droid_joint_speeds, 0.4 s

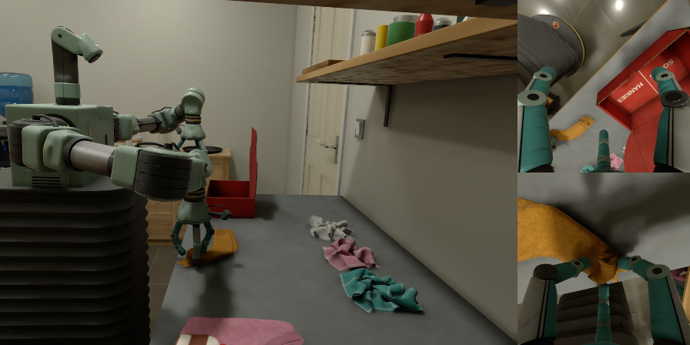R joints 87 35 -99 125 -129 100 15, 387 -129 31, 0 0 -100, -72 -69 0, 46, tips 0 -31 146, 27 16 146, -27 16 147. L joints 88 70 -63 131 -128 140 84, 338 331 199, 0 0 -100, 26 97 0, 142, tips 0 82 147, 71 -41 147, -71 -41 147. Torso joints 305. Base. Camera 474 -1041 443, 9 98 -20, 100 -8 4

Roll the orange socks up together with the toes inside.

[0.09, 0.03, 0.05, 0.06, 0.09, 0.07, -0.01, 0.68, 0.000, 0.000, 0.000, 0.000, 0.000, 0.000, 0.000, 0.000, 0.000, 0.00, 0.00, 0.00, 0.00, 0.00, 0.00, 0.00, 0.00, 0.000, 0.000, 0.000, 0.000, 0.000, 0.000, 0.000, 0.000, 0.000, 0.000, 0.000, 0.000, 0.000]
